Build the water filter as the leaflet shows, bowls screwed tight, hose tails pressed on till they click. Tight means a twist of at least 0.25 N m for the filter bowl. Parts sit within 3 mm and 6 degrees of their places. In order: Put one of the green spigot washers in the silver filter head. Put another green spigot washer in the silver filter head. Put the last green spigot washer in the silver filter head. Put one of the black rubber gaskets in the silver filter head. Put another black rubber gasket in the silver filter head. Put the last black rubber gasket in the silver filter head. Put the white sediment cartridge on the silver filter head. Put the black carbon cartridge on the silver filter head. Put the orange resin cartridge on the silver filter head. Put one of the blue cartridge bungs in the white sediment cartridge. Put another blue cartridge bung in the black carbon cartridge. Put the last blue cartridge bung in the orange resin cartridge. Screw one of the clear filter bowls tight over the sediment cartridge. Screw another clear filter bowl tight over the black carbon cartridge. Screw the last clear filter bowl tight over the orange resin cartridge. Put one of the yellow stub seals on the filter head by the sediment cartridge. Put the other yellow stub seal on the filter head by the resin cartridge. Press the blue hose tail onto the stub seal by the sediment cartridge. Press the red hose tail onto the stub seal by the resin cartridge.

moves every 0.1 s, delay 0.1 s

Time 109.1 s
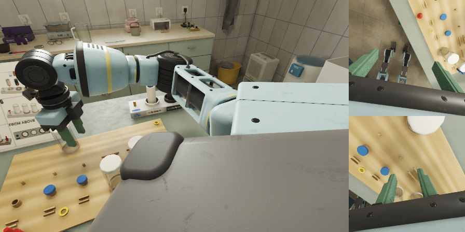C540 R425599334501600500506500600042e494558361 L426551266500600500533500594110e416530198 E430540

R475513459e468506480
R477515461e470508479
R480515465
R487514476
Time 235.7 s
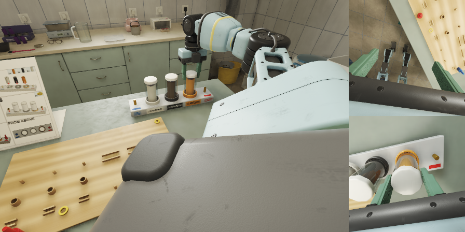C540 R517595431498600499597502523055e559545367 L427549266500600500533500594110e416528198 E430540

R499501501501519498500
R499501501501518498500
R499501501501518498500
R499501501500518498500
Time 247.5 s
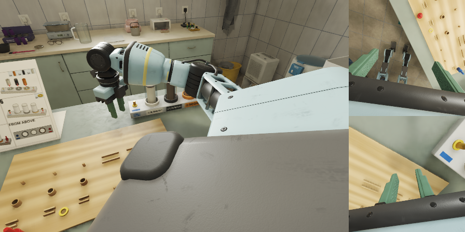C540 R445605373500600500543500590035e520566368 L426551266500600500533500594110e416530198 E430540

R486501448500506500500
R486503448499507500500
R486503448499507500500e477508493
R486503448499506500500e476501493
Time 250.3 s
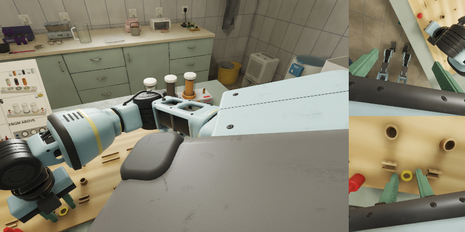C540 R427625298499600499569501573035e485578349 L426551266500600500533500594110e416530198 E430540

hold
hold
hold
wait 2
R501491502
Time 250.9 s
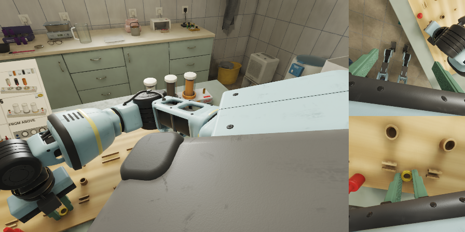C540 R427625298500600499568501573021e485578349 L426551266500600500533500594110e416530198 E430540

R505482506500501500500
R514477517500503500500
R523477528500506500500e526485522
R526479532500511500500e531484523
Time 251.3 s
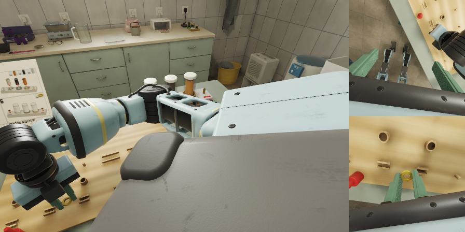C540 R433616306499600500572501570021e491573356 L426551266500600500533500594110e416530198 E430540

R526482532500516499500
R525485531500517499500
R524487529500517499500
R523488528500518500500
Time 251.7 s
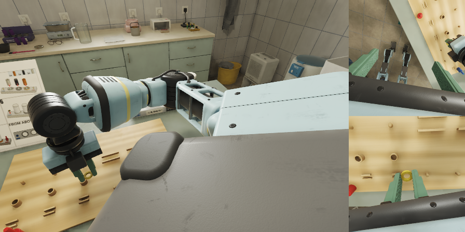C540 R444609319500600500587501549021e505568364 L426552266500600500533500594110e416530198 E430540

R523488529501518500500
R524489529501518499500
R524489528500518499500
R523489528500518500500
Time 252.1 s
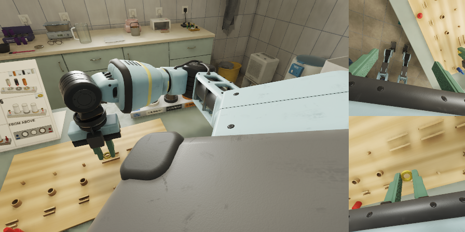C540 R454604332500600500597500523021e520563369 L426551266500600500533500594110e416530198 E430540

R523489528500518500500
R523490529500517500500
R523490529500517500500
R524490528500518499500
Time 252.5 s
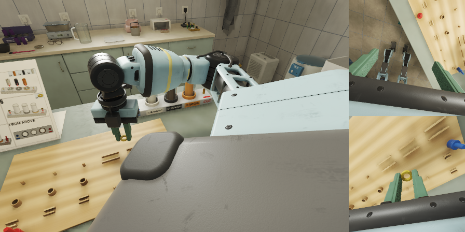C540 R464599345499600500600501496021e536557370 L426551266500600500533500594110e416530198 E430540

R524491528500518499500
R523491529501518500500
R523491529501518500500
R524492528500517500500
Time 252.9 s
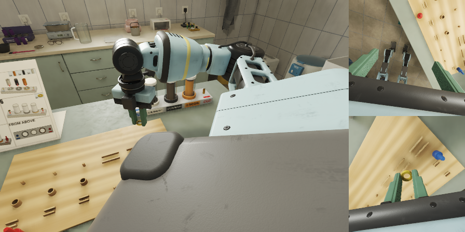C540 R475595358500600500595500469021e550550369 L426551266500600500533500594110e416530198 E430540

R523492528500517500500
R523492528500518500500
R523492528501518500500
R524492528501518500500e520492492
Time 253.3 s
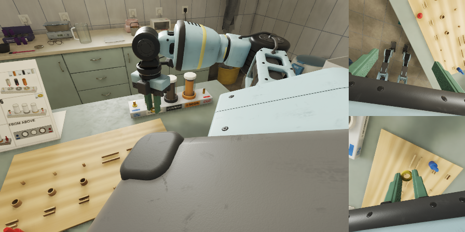C540 R485592370500600500583500444021e561544366 L426551266500600500533500594110e416530198 E430540

R524492529500518499500
R524493528500517499500
R524494528500517500500
R523494528501518500500
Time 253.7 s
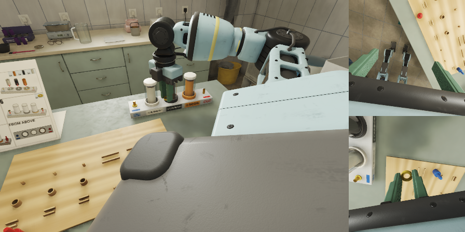C540 R495589383500600500565500424021e569541362 L426552266500600500533500594110e416530198 E430540

R523494528501518500500
R524494528500518500500
R524495528500518500500
R524496528501517499500
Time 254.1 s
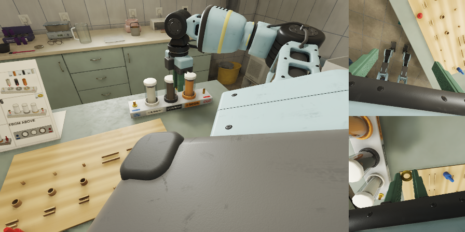C540 R505586396500600500541500409021e573539360 L426551266500600500533500594110e416530198 E430540

R523496528501517499500e502501499
R523496528500518500500
R523497528500518500500
R524498528501518500500
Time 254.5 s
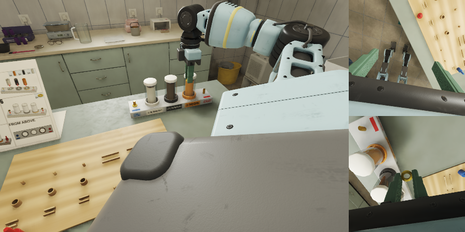C540 R515585409500600499515499401021e573539359 L426551266500600500533500594110e416530198 E430540

R524499528501518500500
R524500528500517499500
R523501528500517499500
R525504530501517500500
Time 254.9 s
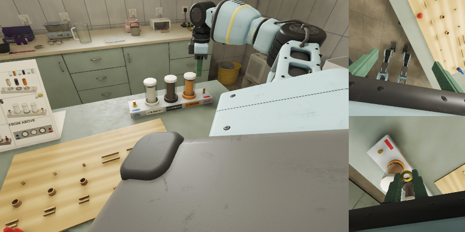C540 R526585421500600499487499401021e571539361 L426551266500600500533500594110e416530198 E430540

R527508532501516500500
R526518531501511500500
R523529528501506499500
R514538517
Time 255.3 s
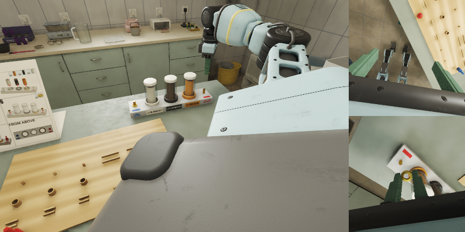C540 R537592435500600500470499405021e565542364 L426551266500600500533500594110e416530198 E430540

R504542506
R500534501
R500523500
R500511499
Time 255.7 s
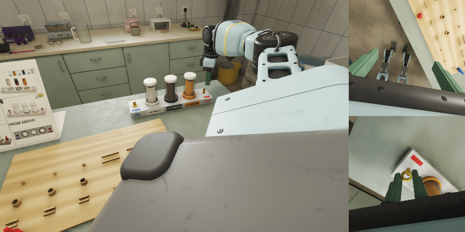C540 R538607437500600500470500405021e564544365 L426551266500600500533500594110e416530198 E430540

hold
R500500500
hold
R499501501
R493506502
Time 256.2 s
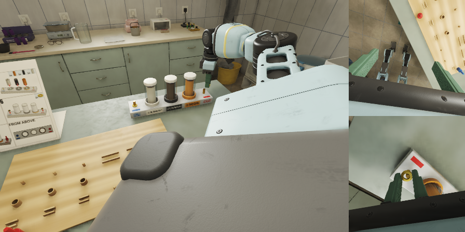C540 R538608437500600500470500405021e564544365 L426551266500600500533500594110e416530198 E430540

R488511503
R491514503
R497514501
R500513500
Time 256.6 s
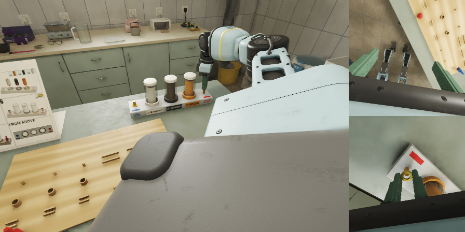C540 R535613438500600500470500405021e560547366 L426551266500600500533500594110e416530198 E430540

R501513500
R500512500
R500511500
hold
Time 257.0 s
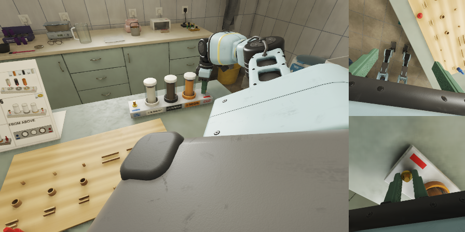C540 R535618438500600500470500405021e559548367 L426551266500600500533500594110e416530198 E430540

hold
hold
R500501500
R500501500500500500515
R500501500500500500509
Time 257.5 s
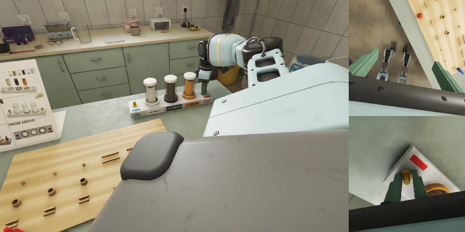C540 R535619438500600500470500405022e559548367 L426551266500600500533500594110e416530198 E430540

R500501500
hold
hold
hold
R500491500
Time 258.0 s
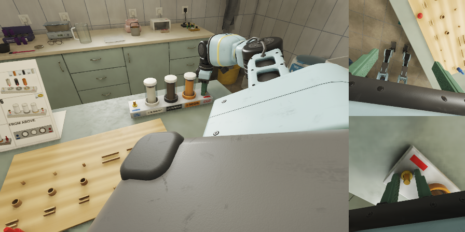C540 R535619438500600500470500405030e559548367 L426551266500600500533500594110e416530198 E430540

R500479500
R500466500
R499457499
R498452496499500500500
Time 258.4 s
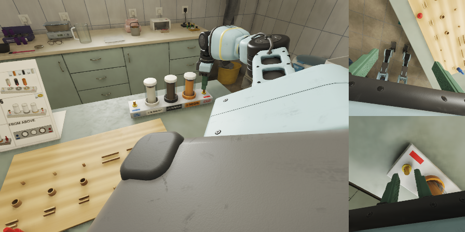C540 R535605438500600500470500405030e562545366 L426551266500600500533500594110e416530198 E430540

R495453490499499501510e508496498
R490462481500494500500e515494494
R487473473500489500500e520490490
R486484470499485500500
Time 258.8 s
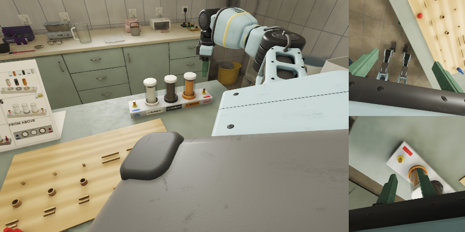C540 R531588430500600500478500402040e568542363 L426552266500600500533500594110e416530198 E430540

R487491472499483500500
R487495473499482500500
R487497473499482500500
R487498473499482501500
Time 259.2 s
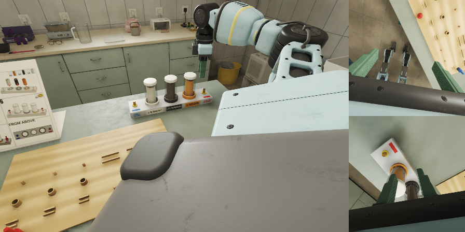C540 R526585417501600500505500400040e575539359 L426551266500600500533500594110e416530198 E430540

R487499473499482501500
R487500473499483500500
R487501473499483500500
R487502474500482500500
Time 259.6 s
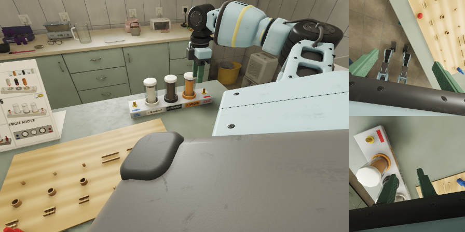C540 R520585405500600500532500405040e579537356 L426551266500600500533500594110e416530198 E430540

R488503474500482500500
R488503473499483500500e505502497
R487503473499483500500e504503498
R487504474499482501500e503502498
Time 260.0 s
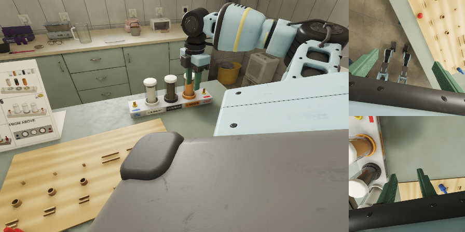C540 R515587393501600500556500417040e581537355 L426551266500600500533500594110e416530198 E430540

R488505473499482501500
R487505473500483500500
R487506474500483500500
R487507473499483500500
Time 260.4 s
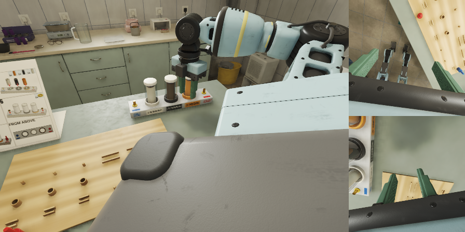C540 R509589381500600500576500435040e581537354 L426551266500600500533500594110e416530198 E430540

R487507473499483500500
R487508474500482500500
R488509474500482500500
R488509473499483500500e495505505
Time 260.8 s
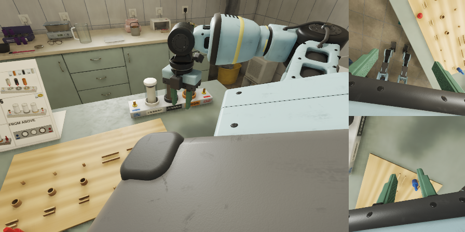C540 R504592369501600500591500459040e579537356 L426551266500600500533500594110e416530198 E430540

R487510473499483500500e492507507
R487511473500483500500e491505507
R487513473500483500500e489505508
R487517471499485500500e486506509
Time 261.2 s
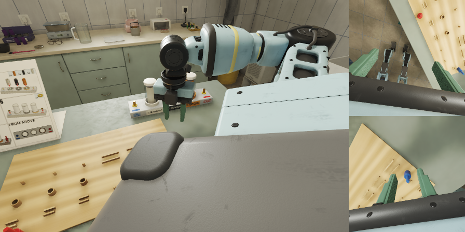C540 R499597356501600500599499484040e575540359 L426551266500600500533500594110e416530198 E430540

R486520472499489500500e484508511
R491520481500494500500
R495517491
R499510496
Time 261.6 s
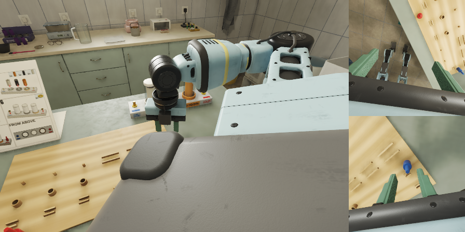C540 R494606348501600500600499495040e569543362 L425552266500600500533500594110e416530198 E430540

R500503499
hold
hold
R500506498
R501514497
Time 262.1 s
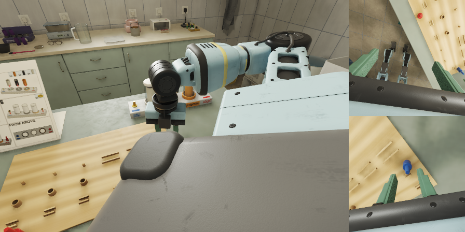C540 R494607348500600500600500494040e569543362 L425552266500600500533500594110e415530198 E430540

R501523498
R500529499
R500527499500499501500
R501522500
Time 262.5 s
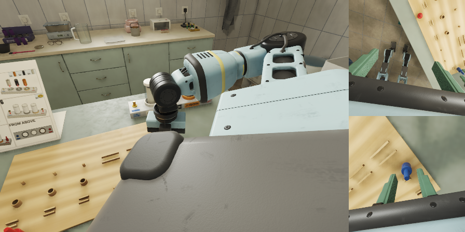C540 R494618347500600500600500495040e567544363 L425552266500600500533500594110e415530198 E430540

R501516500
R500511500
R500505500
hold
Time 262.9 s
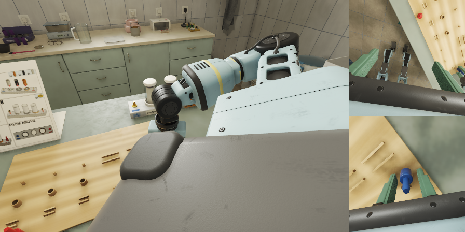C540 R495624347500600500600500495040e565545364 L425552266500600500533500594110e415530198 E430540

R500500500
R500500500500500500472
hold
hold
hold
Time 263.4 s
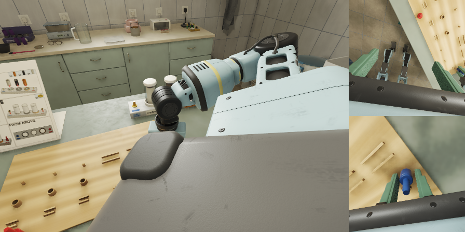C540 R495625346500600500600500495023e566545364 L425552266500600500533500594110e416530198 E430540

hold
hold
R499490500
R498480502
R493475511500497500500
